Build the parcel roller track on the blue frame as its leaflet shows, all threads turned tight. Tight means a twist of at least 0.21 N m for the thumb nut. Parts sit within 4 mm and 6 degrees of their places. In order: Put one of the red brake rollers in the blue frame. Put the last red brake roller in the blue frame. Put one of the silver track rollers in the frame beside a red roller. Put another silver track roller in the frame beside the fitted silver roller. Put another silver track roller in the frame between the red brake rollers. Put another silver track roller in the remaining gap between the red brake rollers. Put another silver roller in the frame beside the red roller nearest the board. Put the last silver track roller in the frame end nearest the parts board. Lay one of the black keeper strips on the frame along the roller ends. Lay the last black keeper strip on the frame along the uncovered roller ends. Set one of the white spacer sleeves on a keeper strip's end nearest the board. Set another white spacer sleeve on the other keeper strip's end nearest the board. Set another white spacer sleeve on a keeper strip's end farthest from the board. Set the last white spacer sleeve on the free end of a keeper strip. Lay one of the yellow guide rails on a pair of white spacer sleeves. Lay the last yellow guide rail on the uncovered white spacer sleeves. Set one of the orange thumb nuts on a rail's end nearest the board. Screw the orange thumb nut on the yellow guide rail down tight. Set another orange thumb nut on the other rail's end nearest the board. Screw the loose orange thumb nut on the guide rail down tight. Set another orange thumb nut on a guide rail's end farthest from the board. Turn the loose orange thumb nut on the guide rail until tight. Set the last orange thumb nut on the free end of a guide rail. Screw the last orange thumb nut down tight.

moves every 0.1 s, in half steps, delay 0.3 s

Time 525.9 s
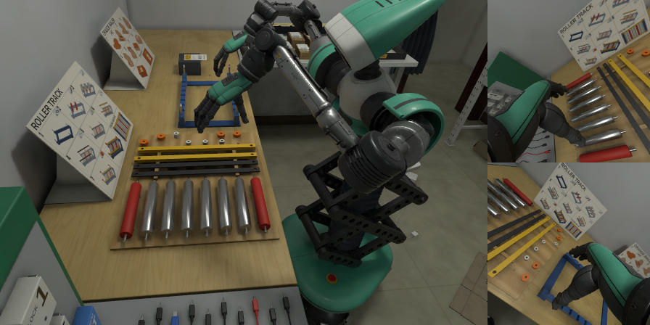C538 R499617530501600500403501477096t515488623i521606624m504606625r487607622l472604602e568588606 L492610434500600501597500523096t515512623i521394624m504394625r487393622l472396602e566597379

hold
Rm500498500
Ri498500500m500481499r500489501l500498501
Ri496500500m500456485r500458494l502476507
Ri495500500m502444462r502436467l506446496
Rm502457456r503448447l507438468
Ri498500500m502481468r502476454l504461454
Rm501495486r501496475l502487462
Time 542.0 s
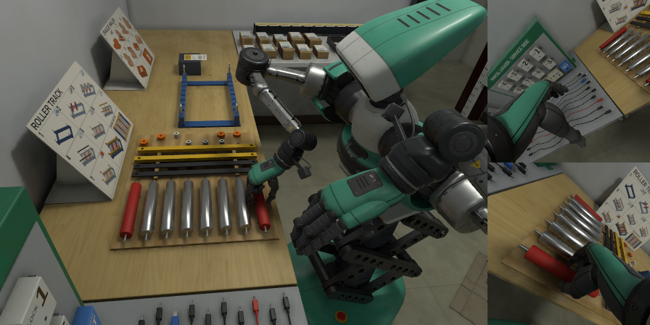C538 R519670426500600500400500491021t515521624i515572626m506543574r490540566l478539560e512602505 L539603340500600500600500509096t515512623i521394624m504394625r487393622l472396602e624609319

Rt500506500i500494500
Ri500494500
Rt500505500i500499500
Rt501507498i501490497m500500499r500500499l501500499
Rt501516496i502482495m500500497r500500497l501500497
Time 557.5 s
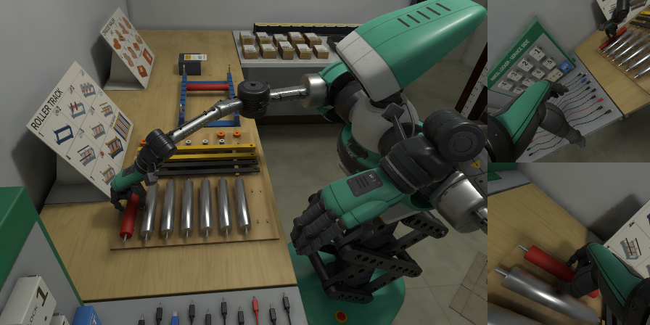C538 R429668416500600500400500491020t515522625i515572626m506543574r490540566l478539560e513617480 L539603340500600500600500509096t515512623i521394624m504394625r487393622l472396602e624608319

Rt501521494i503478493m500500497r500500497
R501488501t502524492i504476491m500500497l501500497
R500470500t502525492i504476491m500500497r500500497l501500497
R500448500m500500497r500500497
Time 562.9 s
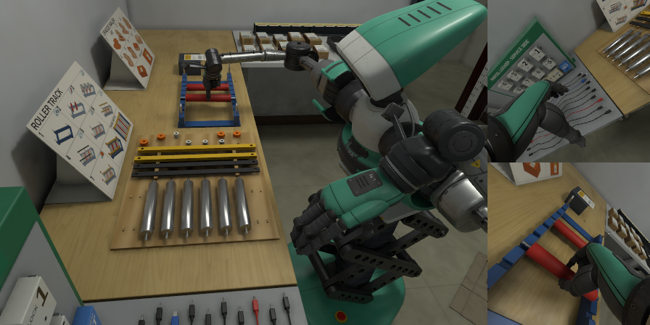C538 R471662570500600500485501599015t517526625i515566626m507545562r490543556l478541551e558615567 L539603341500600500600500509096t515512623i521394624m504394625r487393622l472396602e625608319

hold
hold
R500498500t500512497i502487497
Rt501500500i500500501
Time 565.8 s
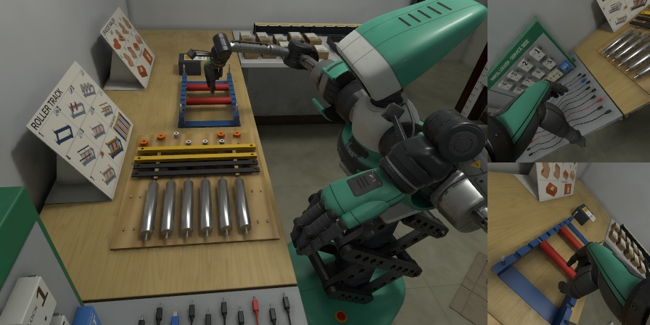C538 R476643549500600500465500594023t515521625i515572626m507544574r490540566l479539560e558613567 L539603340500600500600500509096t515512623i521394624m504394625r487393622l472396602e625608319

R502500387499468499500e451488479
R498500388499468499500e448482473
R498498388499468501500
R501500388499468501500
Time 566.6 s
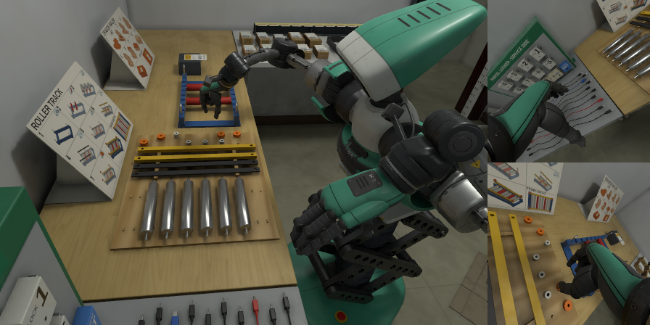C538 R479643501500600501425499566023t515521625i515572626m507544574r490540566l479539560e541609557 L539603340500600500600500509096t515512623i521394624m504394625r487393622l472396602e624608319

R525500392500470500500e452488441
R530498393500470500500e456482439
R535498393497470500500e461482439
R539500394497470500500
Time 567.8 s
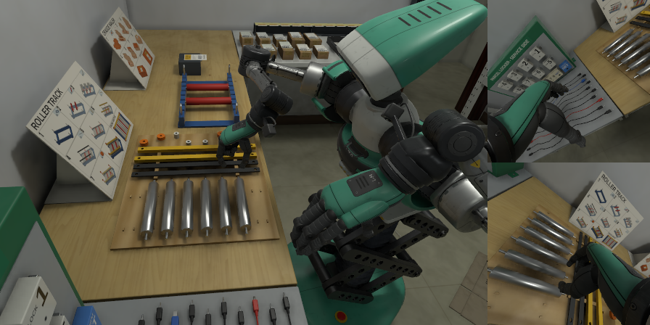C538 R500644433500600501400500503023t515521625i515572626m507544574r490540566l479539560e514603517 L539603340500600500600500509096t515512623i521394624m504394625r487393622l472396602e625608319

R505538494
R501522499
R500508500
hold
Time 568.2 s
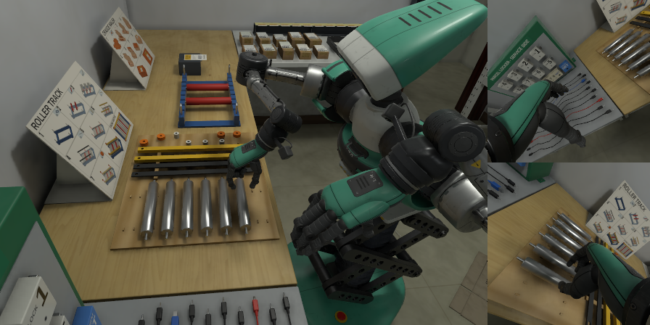C538 R506654423500600500400500491023t515521625i515572626m507544574r490540566l479539560e512607510 L539603340500600500600500509096t515512623i521394624m504394625r487393622l472396602e625608319

hold
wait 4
R502514504
R502530507501502501500
R500542506
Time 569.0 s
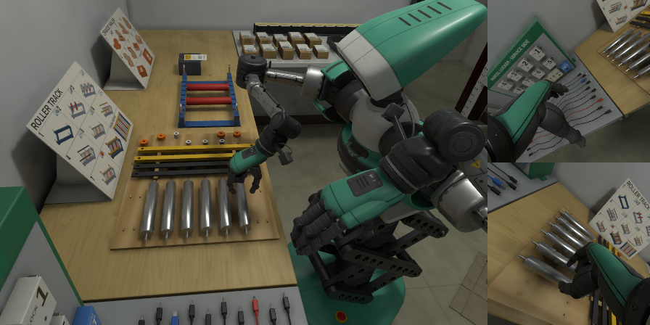C538 R506657423500600500400500491023t515521625i515572626m507544574r490540566l479539560e512608509 L539603340500600500600500509096t515512623i521394624m504394625r487393622l472396602e625608319

R503544503500502500500
R503536503e499512501
R501526501e500504500
R500514500
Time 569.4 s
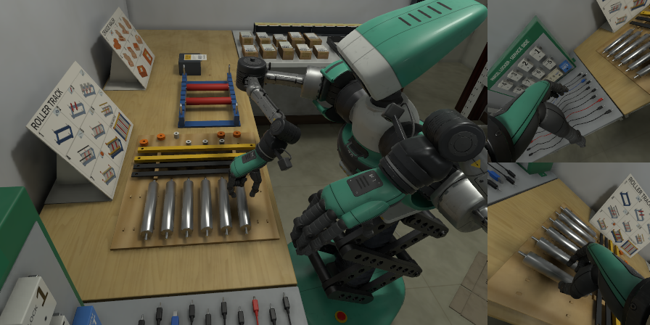C538 R506663424500600500400500491023t515521625i515572626m507544574r490540566l479539560e512611510 L539603341500600500600500509096t515512623i521394624m504394625r487393622l472396602e625608319

hold
hold
hold
Rt499506500i500493500
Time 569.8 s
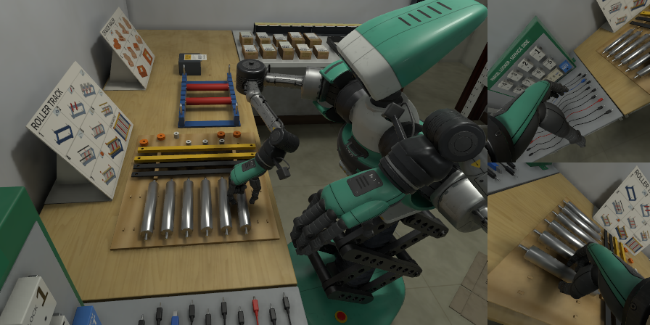C538 R507669424500600500400500492023t515521625i515572626m507544574r490540566l479539560e512613510 L539603340500600500600500509096t515512623i521394624m504394625r487393622l472396602e625608319

hold
Ri501493500
Rt500505500i500498499
Rt501501500i501494499
Rt501509498i501486497m500500499r500500499l500501498
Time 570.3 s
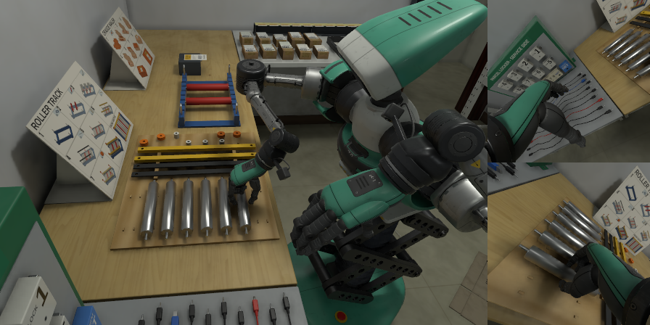C538 R507669424500600500400500492017t515525625i515570626m507544574r490540566l479539560e512613509 L539603340500600500600500509096t515512623i521394624m504394625r487393622l472396602e625608319

Rt502517495i503478494m500500497r500500497l500500497
Rt502523492i504473491l501500497
R501488501m500500497r500500497l501500497
R501470501t502523493i505473491m500500497r500500497
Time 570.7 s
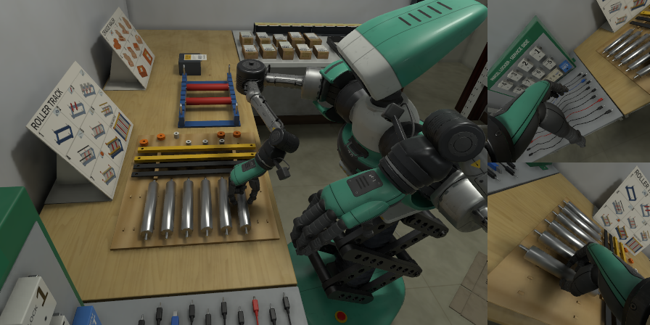C538 R506669424500600500400500492015t515526625i515569626m507544574r490540566l479539560e512613509 L539603340500600500600500509096t515512623i521394624m504394625r487393622l472396602e625608319

R500448500m500500497l500500498
R500430500t502524492i504475491m500500497r500500497l500500498
R495418509500502500500
R487408523500506500500t503524492m500500497r500501497l500501498e508458524
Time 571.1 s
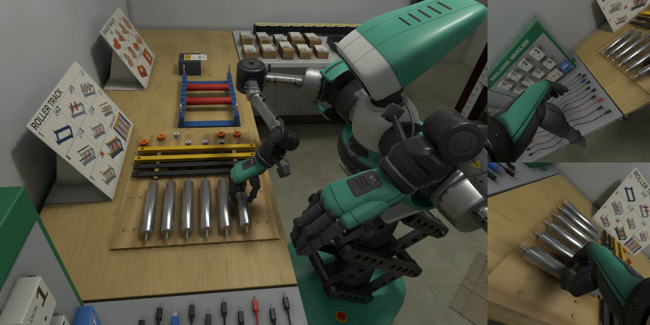C538 R507666424500600500400500492014t515527624i515567626m507544570r490540562l479539556e512612510 L539603340500600500600500509096t515512623i521394624m504394625r487393622l472396602e625608319

R474414545499512499500e514460541
R460434569500518497500e519476559
R450458588500524497500t503524492m500500497r499501498l500501498e523492571
R448482596500526497500e528504576
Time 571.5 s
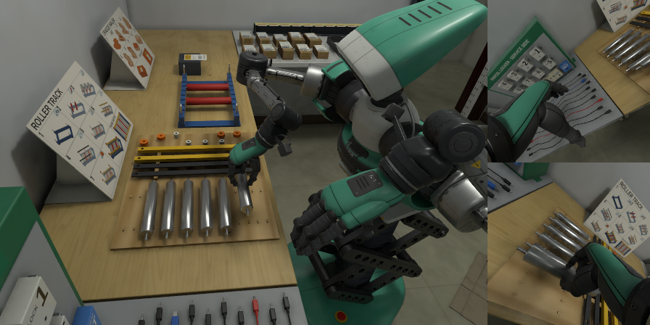C538 R505650427500600500400500494014t514526624i515566626m507544567r491540559l479540554e513605512 L539603340500600500600500509096t515512623i521394624m504394625r487393622l472396602e625608319

R448494599500526497500e532510574
R451498602501526496500m500501499r500502499l500501499e536510573
R458498606501526499500
R465498607501526499500
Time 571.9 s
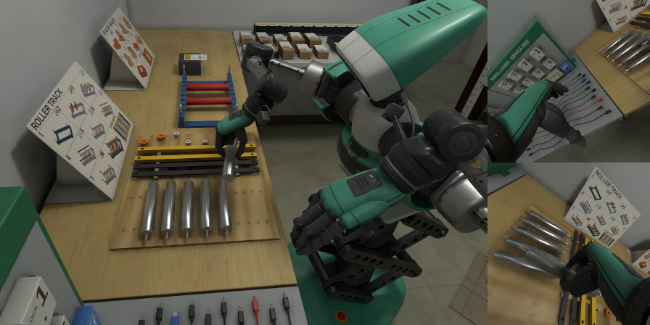C538 R496640444502600499401502510014t515526624i515566626m507544563r490541557l478541552e518602527 L539603341500600500600500509096t515512623i521394624m504394625r487393622l472396602e625608319

R472500608500526497500
R476500610500526497500
R482498612500524497500
R489496613501524499500
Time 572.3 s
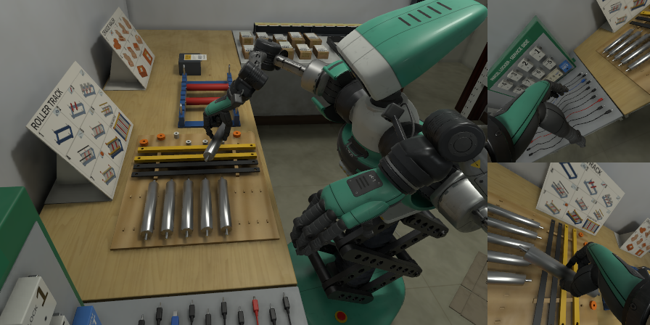C538 R486640466504600498405505529014t515526624i515566626m507545562r490543556l478542551e526605543 L539603340500600500600500509096t515512623i521394624m504394625r487393622l472396602e625608319

R492498613501524499500
R495500613500524497500
R495498613500524497500
R493496612499524499500
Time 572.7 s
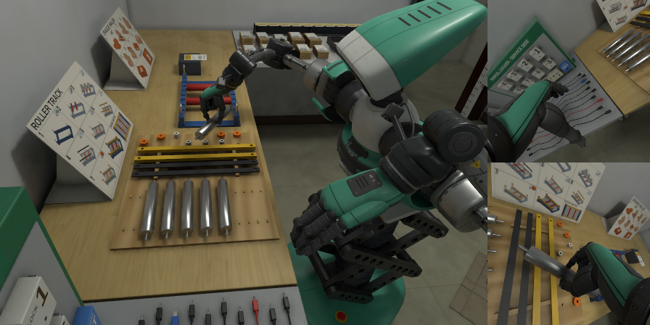C538 R482640490506600496412507546014t515526624i515566626m507545562r490543556l478542551e539609556 L539603341500600500600500509096t515512623i521394624m504394625r487393622l472396602e625608319

R493498612499526499500
R493498612500526497500
R492498613500526497500
R492498613499526499500
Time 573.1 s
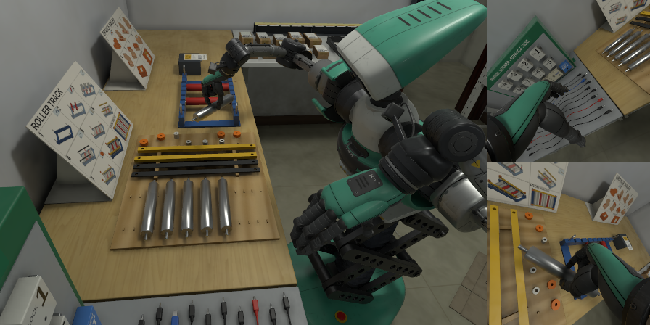C538 R481640515507600494422509561014t515526624i515566626m507545562r490543556l478542551e553612564 L539603341500600500600500509096t515512623i521394624m504394625r487393622l472396602e625608319

R492498613499526499500
R490498612499526499500e519508507
R488498612499526499500e510508504
R486498611499526499500e501504501
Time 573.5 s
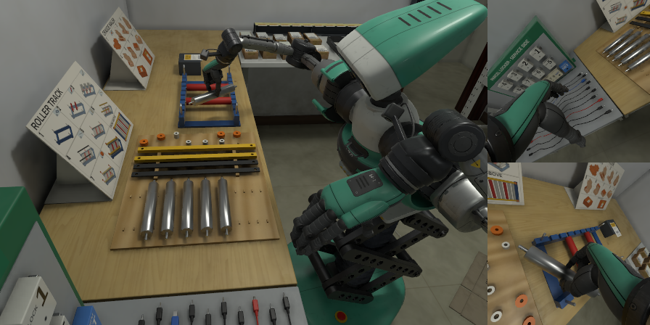C538 R479640539508599490435512575014t515526624i515566626m507545562r490543556l478542551e562613568 L539603341500600500600500509096t515512623i521394624m504394625r487393622l472396602e625608319

R486496611500528500500
R483498611500528500500
R482500609499526499500
R479500610499526499500
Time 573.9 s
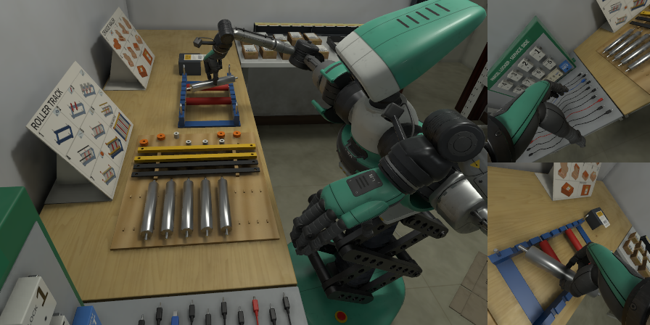C538 R476640563507599487451515586014t515526624i515566626m507545562r490543556l478542551e565614569 L539603341500600500600500509096t515512623i521394624m504394625r487393622l472396602e624609319

R478504608500526500500
R476514607500526500500e449490482
R480528597499524501500e447488477
R484546581499520501500e451490479
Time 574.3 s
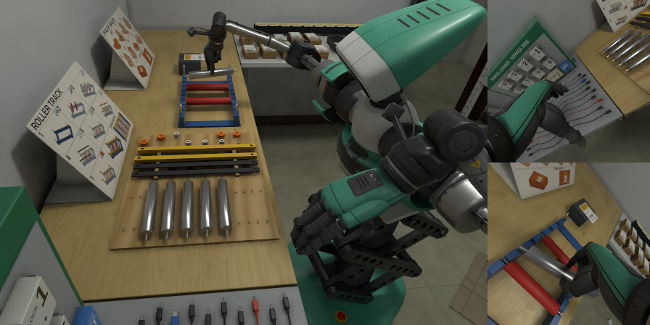C538 R473640588505598483470517594014t515526624i515566626m507545562r490543556l478542551e560613567 L539603341500600500600500509096t515512623i521394624m504394625r487393622l472396602e624609319

R489558558500514500500
R490556534503508500500
R493550516
R497536506
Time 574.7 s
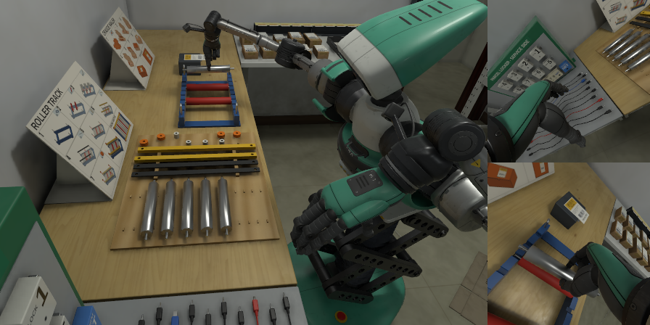C538 R469647609503598480487520597014t515526624i515566626m507545562r490543556l478542551e549611562 L539603341500600500600500509096t515512623i521394624m504394625r487393622l472396602e625608319

R499520501
R499508499
hold
hold
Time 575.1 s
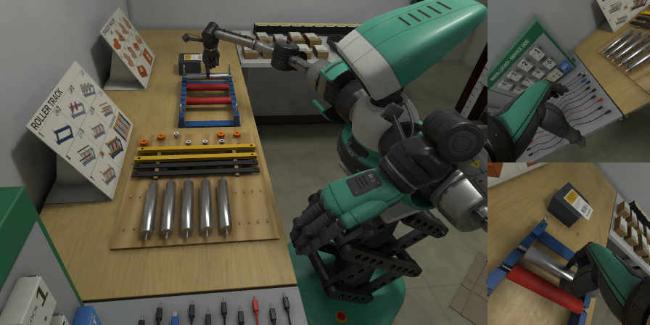C538 R467657614502598481491519598014t515526624i515566626m507545562r490543556l478542551e546613561 L539603341500600500600500509096t515512623i521394624m504394625r487393622l472396602e625608319

hold
hold
hold
hold
R499510499500502500500
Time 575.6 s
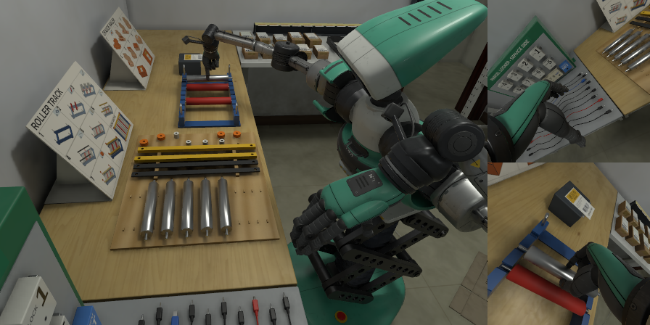C538 R467659614502598481490519598014t515526624i515566626m507545562r490543556l478542551e546613561 L539603341500600500600500509096t515512623i521394624m504394625r487393622l472396602e625608319

R496522499
R497524500
R500520500
R501510501
hold
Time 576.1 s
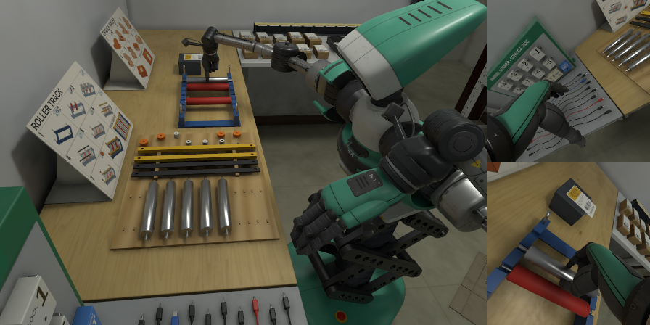C538 R466662613502598481491519598014t515526624i515566626m507545562r490543556l478542551e545614560 L539603341500600500600500509096t515512623i521394624m504394625r487393622l472396602e625608319

R501498499
hold
hold
R500498500t501518495i503481494
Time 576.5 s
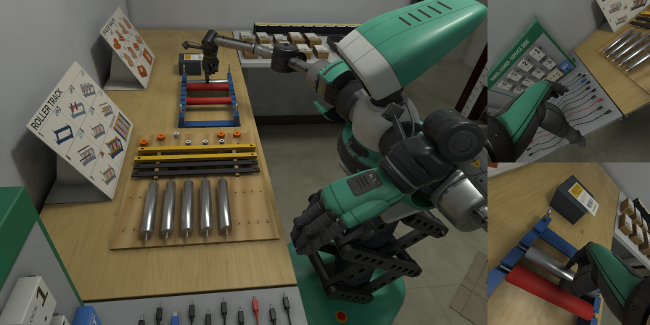C538 R466664614502598481491519598014t515526624i515566626m507545562r490543556l478542551e545614560 L539603341500600500600500509096t515512623i521394624m504394625r487393622l472396602e625608319

Rt500506499i501494499
Rt500499500i500501500
Rt500499500i500501500
Rt500498500i500501500
Rt500498500i500502500
Rt500495499i500506499m500499502r500499501l500499501
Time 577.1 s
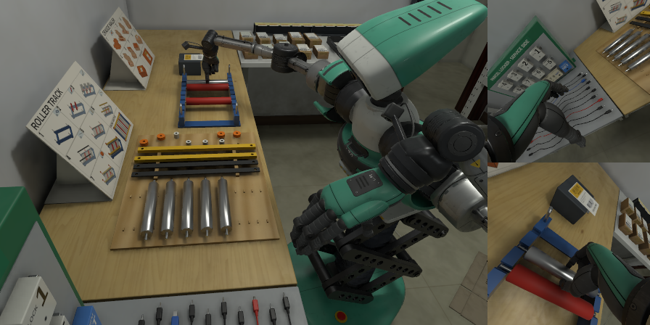C538 R466664614502598481491519598017t515525625i515568626m507545562r490543556l478542551e545614560 L539603341500600500600500509096t515512623i521394624m504394625r487393622l472396602e625608319

Ri500505499m500499506r500499502
Rt500497500i500503500r500498506l501498505
Rm499500506r500499504l501499504
Rt500498501i500499500m499500506r500497504l501499506
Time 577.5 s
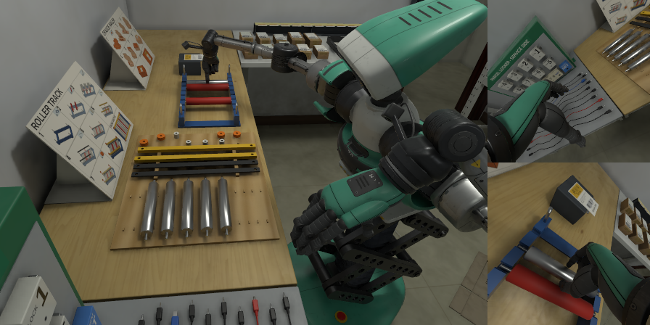C538 R466664614502598481491519598021t515522624i515572626m507545563r490542556l478541551e545614560 L539603341500600500600500509096t515512623i521394624m504394625r487393622l472396602e625608319

Rr500498503
Rm500500502r500499503l500499504
R500496500m500500502r500500502l500500502
R500492500t500497500r500500502l500500501
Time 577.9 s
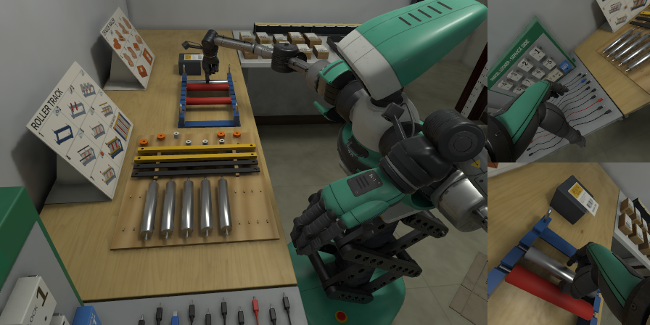C538 R466664614502598481491519598022t515522624i515573626m506544571r490540562l479540557e545614560 L539603341500600500600500509096t515512623i521394624m504394625r487393622l472396602e625608319

R500482500r500501502
R501468499
R500454500t500502500
R500442500
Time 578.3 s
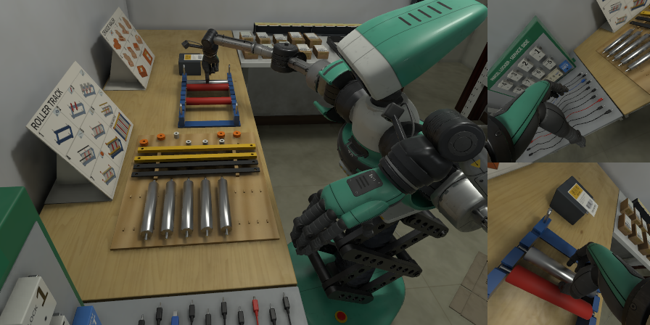C538 R466663614502598481491519598024t515520624i515573626m506543574r490539565l478539559e545614560 L539603341500600500600500509096t515512623i521394624m504394625r487393622l472396602e625608319

R500434500
R500430500
R501434499
R501444499
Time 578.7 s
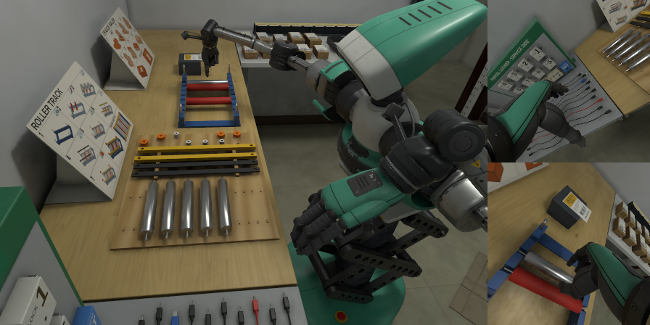C538 R466652614502598481491519598023t515521624i515573626m506543574r490540566l478539559e544612559 L539603341500600500600500509096t515512623i521394624m504394625r487393622l472396602e625608319

R500456500
R500468500
R500482500
hold
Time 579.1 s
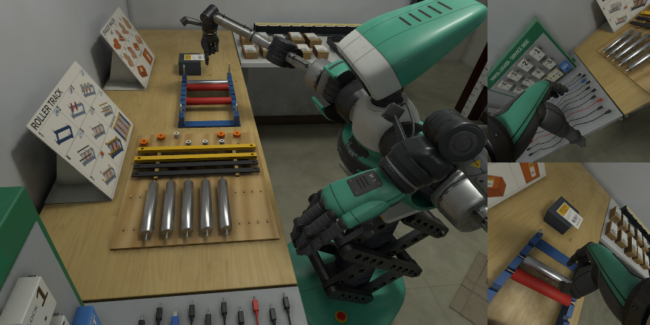C538 R467639614501598481491519598022t515521624i515573626m506543574r490540566l478539559e541608557 L539603340500600500600500509096t515512623i521394624m504394625r487393622l472396602e625608319

hold
R500500500
hold
hold
B498498504
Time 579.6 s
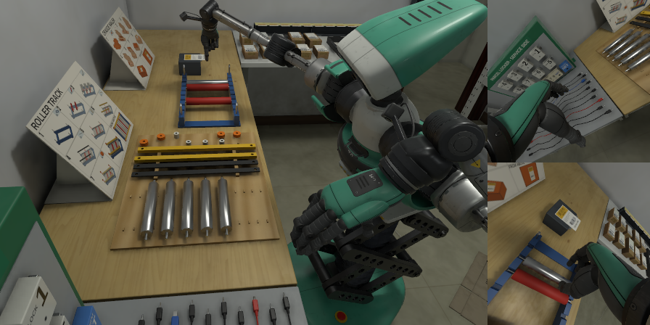C538 R466636613502598481491519598022t515521624i515573626m506543574r490540566l478539559e539605555 L539603341500600500600500509096t515512623i521394624m504394625r487393622l472396602e625608319

B491491515
B483481530
B477474541
B475472545
B476474542
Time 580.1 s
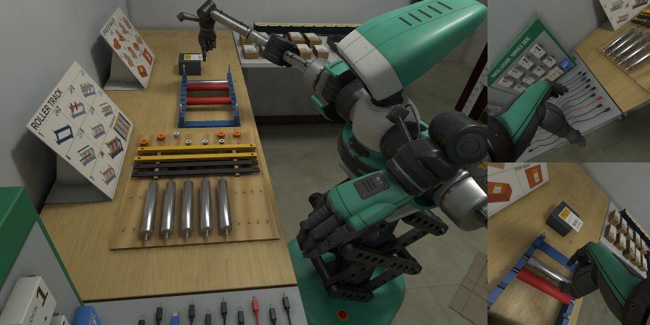C538 R463635611502598482488518598022t515521624i515573626m506543574r490540566l478539559e538605556 L543604340501600501599499512096t515512623i521394624m504394625r487393622l472396602e628608321

B482480532
B491490517
hold
hold
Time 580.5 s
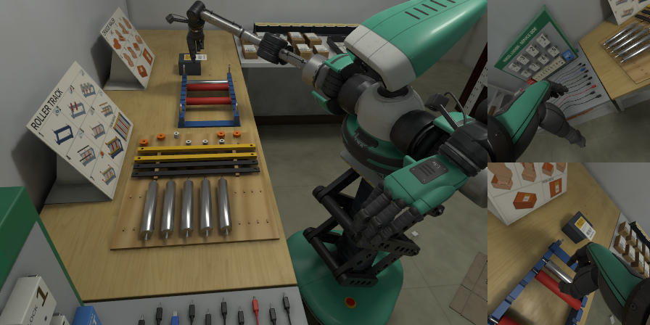C538 R451636605504598482476519595022t515521624i515573626m506543574r490540566l478539559e532605558 L566602347500600500597500525096t515512623i521394624m504394625r487393622l472396602e651608337

hold
hold
hold
hold
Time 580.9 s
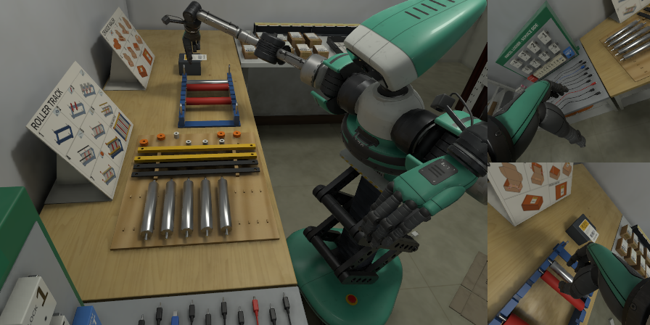C538 R448636603505598482474518595022t515521624i515573626m506543574r490540566l478539559e530605559 L567603347500600500596500527096t515512623i521394624m504394625r487393622l472396602e656608341

hold
hold
hold
R505500483500496500500
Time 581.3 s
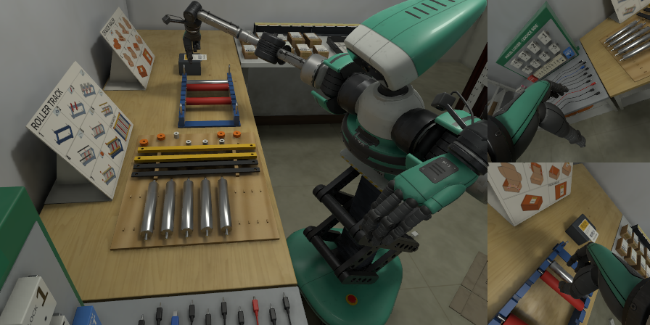C538 R449636604505598482474519595022t515521624i515573626m506543574r490540566l478539559e530605559 L568603348500600500596500527096t515512623i521394624m504394625r487393622l472396602e656608341

R507500463501492501500
R513500446500488503500
R518500432500484503500
R522500416501482501500
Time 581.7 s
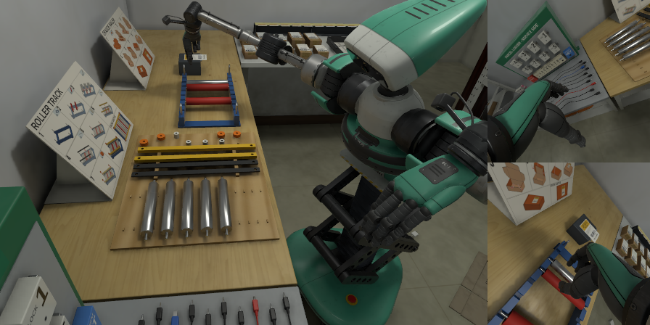C538 R449636601505598482473518594022t515521624i515573626m506543574r490540566l478539559e532606561 L568603347500600500596500527096t515512623i521394624m504394625r487393622l472396602e656608341

R523500406501480501500
R523502397499478501500
R524502393499476501500
R525502392500476503500
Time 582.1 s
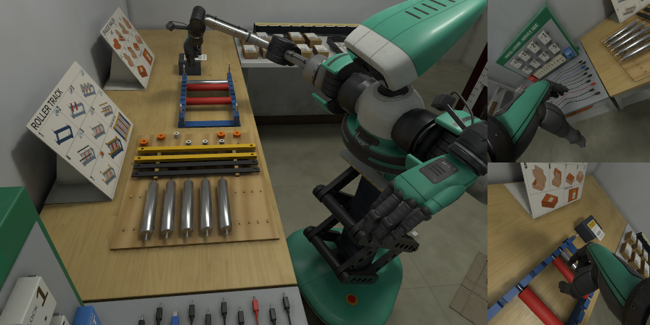C538 R453636585505599485461516591022t515521624i515573626m506543574r490540566l478539559e541611569 L568603347500600500596500527096t515512623i521394624m504394625r487393622l472396602e656608341

R525504392500476503500
R525504392499476501500
R525502392500476500500
R525502392501476501500
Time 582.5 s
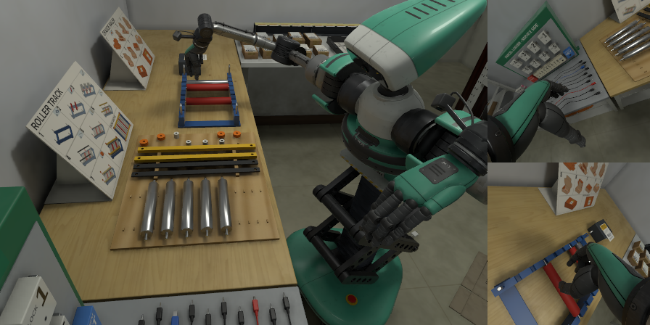C538 R458637563505599487446514583022t515521624i515573626m506543574r490540566l478539559e547612573 L568603347500600500596500527096t515512623i521394624m504394625r487393622l472396602e656608341

R524504390500476503500
R525504392499476501500
R525504395501476501500
R524504393501476501500
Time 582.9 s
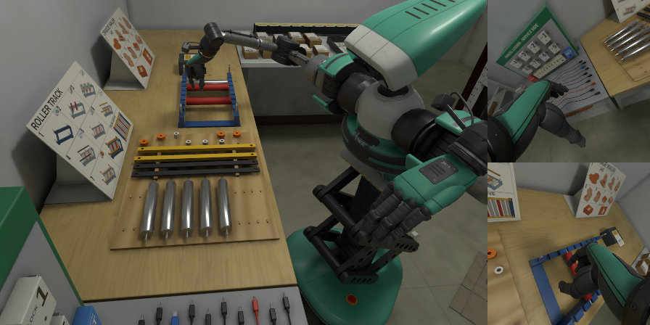C538 R464638540506599490432511572022t515521624i515573626m506543574r490540566l478539559e547612573 L568603347500600500596500527096t515512623i521394624m504394625r487393622l472396602e656608341

R524504393501476501500e465494476
R524504393500476503500e464488474
R525502395500478503500
R525504395501478501500
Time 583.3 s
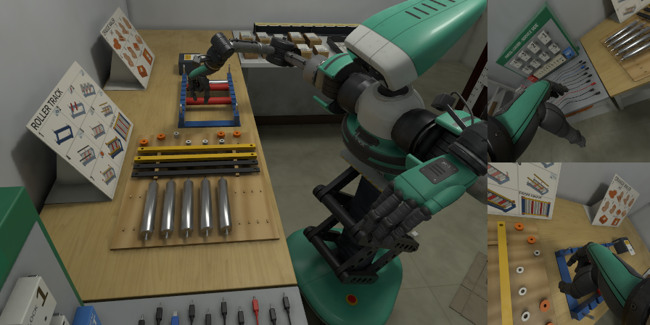C538 R469639517506600492420509559022t515521624i515573626m506543574r490540566l478539559e541612570 L568603347500600500596500527096t515512623i521394624m504394625r487393622l472396602e656608341

R525504392501476501500
R527504393500476503500
R525502395500476503500
R525502395500476503500e459488439
